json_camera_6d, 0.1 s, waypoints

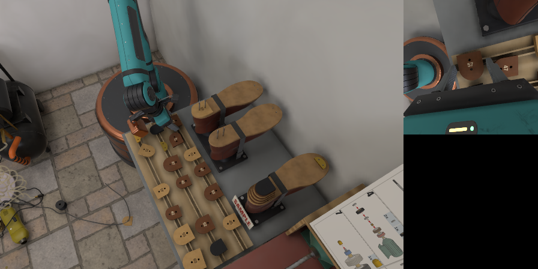R -118 -54 1094, 37 30 88, 44 78 -45, 68. Camera 1707, 0 -50 -86
{"arm": {"position": [-0.118, -0.054, 1.094], "rotation": [0.820, -0.550, -0.155, 0.436, 0.778, -0.452], "gripper": 0.068}}

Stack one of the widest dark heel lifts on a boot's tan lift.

{"arm": {"position": [-0.118, -0.054, 1.094], "rotation": [0.821, -0.550, -0.154, 0.437, 0.778, -0.452], "gripper": 0.046}}
